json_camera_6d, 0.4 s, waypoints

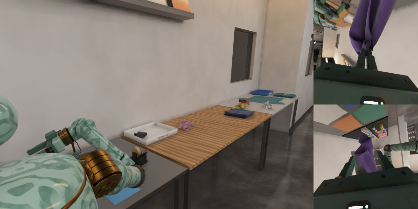R -466 190 727, -83 46 -32, 45 20 -87, 66. L -679 18 543, 18 13 98, -98 -4 19, 7. Base. Camera 706, -1 -98 -22
{"right": {"position": [-0.466, 0.190, 0.727], "rotation": [0.341, 0.862, 0.374, 0.448, 0.201, -0.871], "gripper": 0.066}, "left": {"position": [-0.679, 0.018, 0.543], "rotation": [-0.059, 0.991, -0.118, -0.982, -0.036, 0.185], "gripper": 0.007}, "base": [0.000, 0.000, 0.000]}

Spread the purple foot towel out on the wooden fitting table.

{"right": {"position": [-0.466, 0.190, 0.727], "rotation": [0.341, 0.862, 0.374, 0.448, 0.201, -0.871], "gripper": 0.066}, "left": {"position": [-0.679, 0.018, 0.543], "rotation": [-0.059, 0.991, -0.116, -0.982, -0.037, 0.187], "gripper": 0.005}, "base": [0.000, -0.010, 0.000]}
